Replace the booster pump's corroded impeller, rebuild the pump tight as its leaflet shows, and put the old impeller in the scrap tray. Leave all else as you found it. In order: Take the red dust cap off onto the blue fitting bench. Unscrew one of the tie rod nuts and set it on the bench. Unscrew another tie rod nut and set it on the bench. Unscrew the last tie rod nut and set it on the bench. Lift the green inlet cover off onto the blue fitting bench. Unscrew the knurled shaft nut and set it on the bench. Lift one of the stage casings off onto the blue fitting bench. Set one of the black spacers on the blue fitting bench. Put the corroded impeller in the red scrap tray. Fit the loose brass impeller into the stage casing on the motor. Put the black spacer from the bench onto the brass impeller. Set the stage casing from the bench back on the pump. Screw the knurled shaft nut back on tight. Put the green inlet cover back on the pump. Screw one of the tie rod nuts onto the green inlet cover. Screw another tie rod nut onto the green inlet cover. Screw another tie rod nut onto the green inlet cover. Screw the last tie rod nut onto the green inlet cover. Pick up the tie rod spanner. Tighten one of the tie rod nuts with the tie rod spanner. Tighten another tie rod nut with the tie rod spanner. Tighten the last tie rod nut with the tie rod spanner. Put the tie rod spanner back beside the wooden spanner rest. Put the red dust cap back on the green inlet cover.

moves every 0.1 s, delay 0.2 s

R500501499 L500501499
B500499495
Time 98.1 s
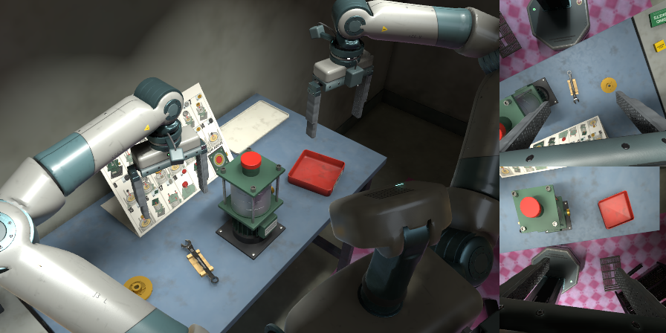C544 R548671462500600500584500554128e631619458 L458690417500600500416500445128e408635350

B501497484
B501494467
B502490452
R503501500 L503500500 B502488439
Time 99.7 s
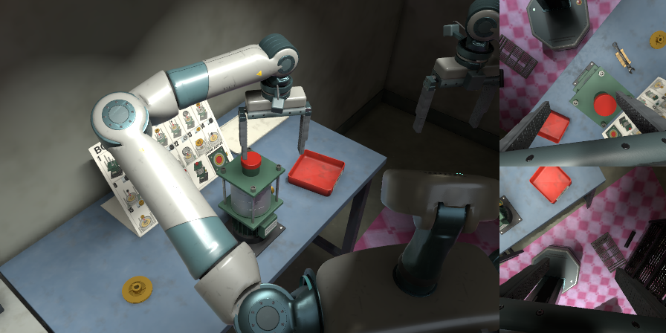C544 R613671460500600500599500515128e687620422 L512690457500600500401500485128e439635416

hold
hold
R515500501 L488499504501479500471
R531501503501500500500 L476498510501458500460e490494486
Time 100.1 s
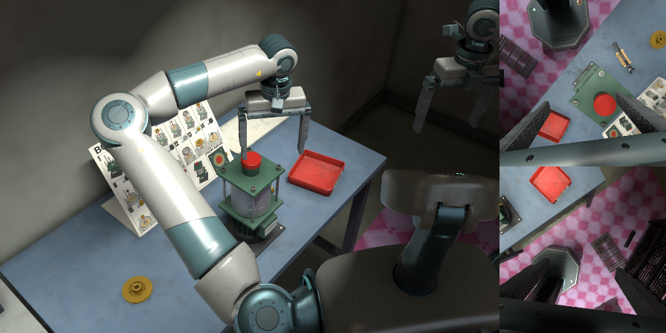C544 R613671461500600500599500515128e687619422 L512690457500600500401500485128e439635416

R548501506 L465502515501439500460e486494481
R555501507 L462509516500432500479e485495481
R552500506 L469518513500433500500e488498485
R543500505 L480524509500441500500e492499490
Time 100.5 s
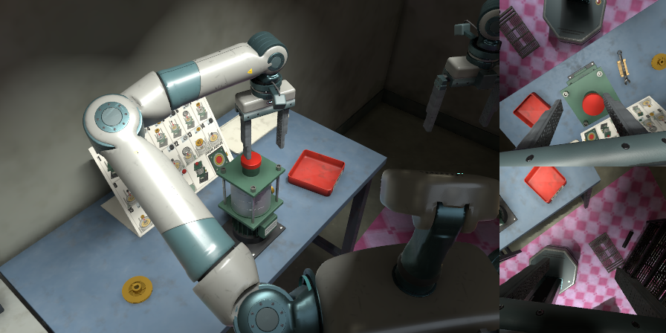C544 R624671462500600501599500515128e694625419 L504690461500600500420500440068e436634411

R529501503 L490520504501458500500
hold
L498505499501489500500
hold
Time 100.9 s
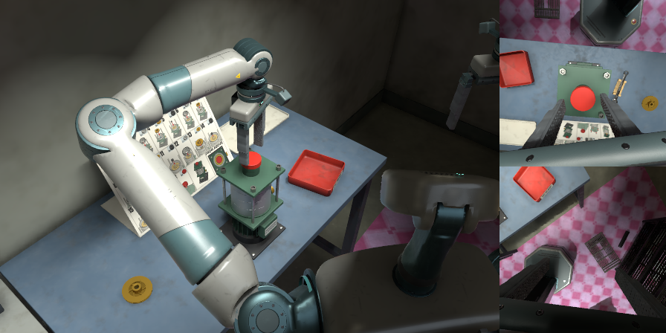C544 R635671464499600500599501515128e700630416 L499696463500600500460500408068e434634409

hold
L500501499
hold
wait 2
R500500498 L500501498
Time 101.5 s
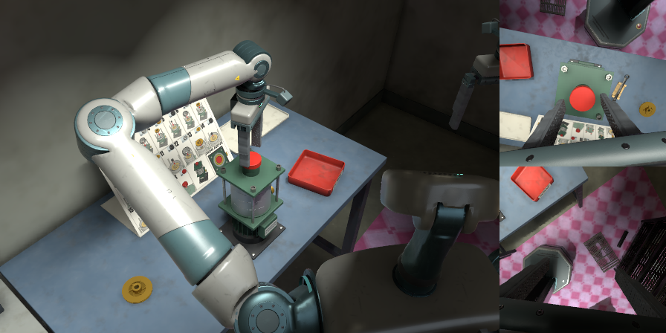C544 R635671464500600501599500515128e700630416 L499696463500600501464501407068e434634409

hold
R500500497
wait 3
R500501499 L500508499
L501515500
L501518500
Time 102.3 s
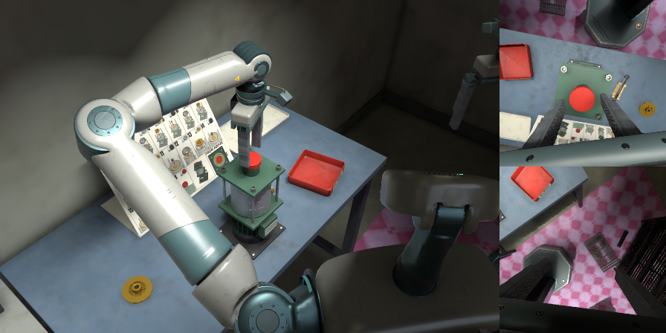C544 R635671464500600501599500515128e701630416 L499697463500600501464501407068e433634409

L500515500
L500510499
L500506499
L500504499
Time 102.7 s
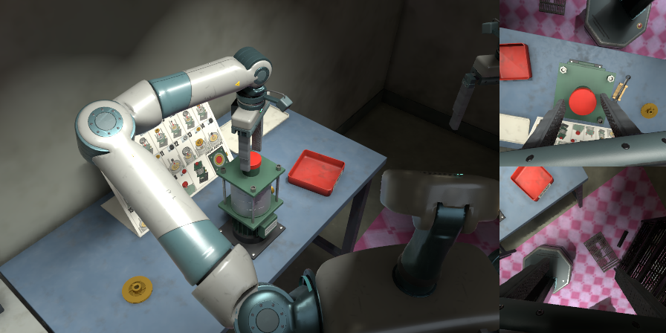C544 R635671464500600501599500515128e701630416 L499701463500600501464500407068e433636410

hold
hold
L500501499500500500460
L500501499500500500460
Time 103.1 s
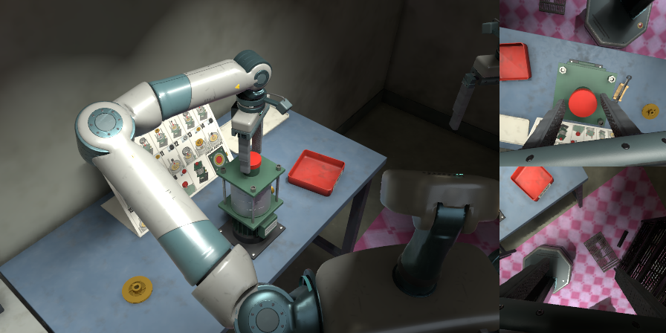C544 R635671464500600501599500515128e701630416 L499702463500600501464501407068e433636410

L500501499500500500460
L500501499500500500490
L500501499500500500490
L500501499500500500490
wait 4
L500490499500499500500
L498479497500497500500
L486469488500493500500
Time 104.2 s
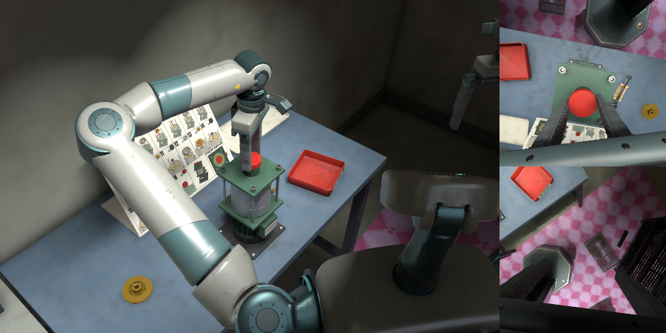C544 R635671464500600501599500515128e701630416 L499702463500600500464500407052e433636410

L473468477500488500500e483488469
L455479465500485500500e468497455
L444492457500483500500e459507446
L440511454500483500500e454520444
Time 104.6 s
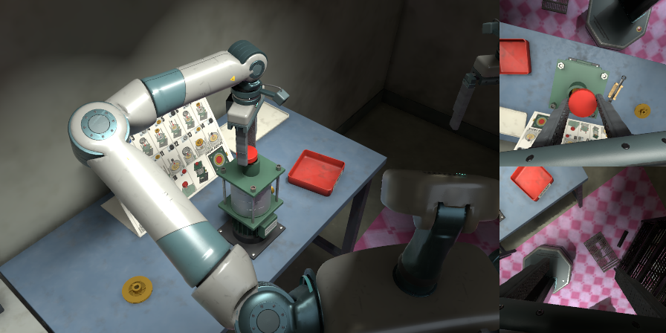C544 R636671464500600501599500515128e701630416 L493693458500600501473501404052e429633403

L442527455499482500500e454530445
L448544459499482500500e459536451
L455557464499482500500
L462567470499482500500
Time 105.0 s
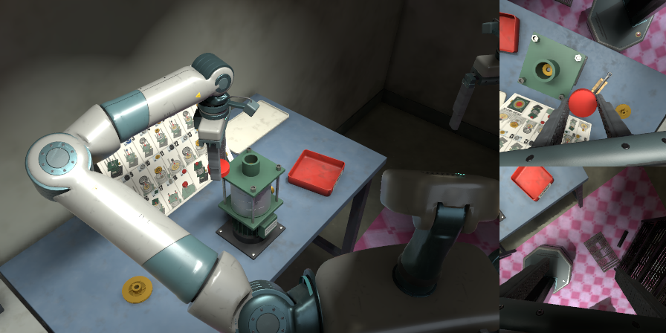C544 R635671464500600501599500515128e701630416 L474700444500600501493501400052e415641386

L468572474500482500500
L471575477500482500500
L473576478500482500500e480542471
L473577478500482500500e482541470
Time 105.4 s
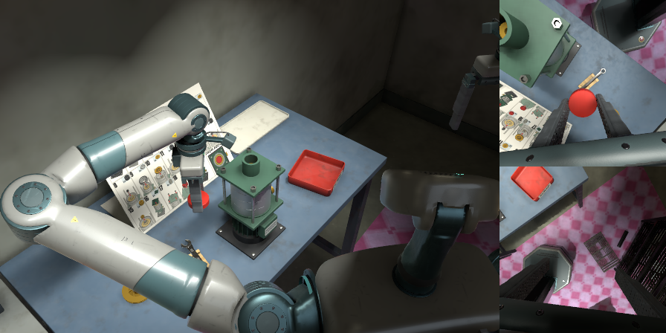C544 R635671464500600501599500515128e701630416 L464722436500600500512500401052e406655376

L474577478500483500500e485539471
L474577478500483500500e486539470
L474577478500483500500
R500501499 L477576481501482500500
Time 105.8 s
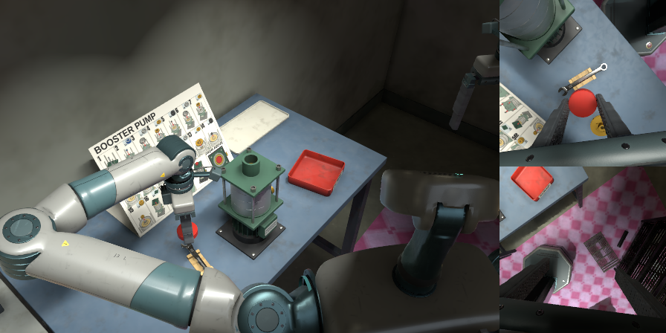C544 R635671464500600501599500515128e701630416 L457742431500600500528500404052e401667367

L480574484501482501500
L487566489501485501500
L492554493500489501500e497523498
L497536496500493500500e498517499
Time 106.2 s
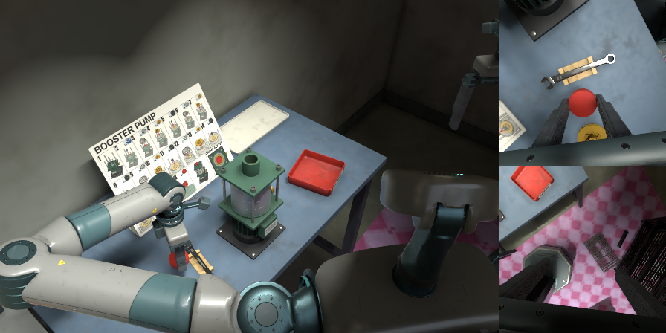C544 R635671464500600501599500515128e701630416 L450766426500600500546500411052e399677361

Le499511499
hold
L500503499
L500503499500500500500
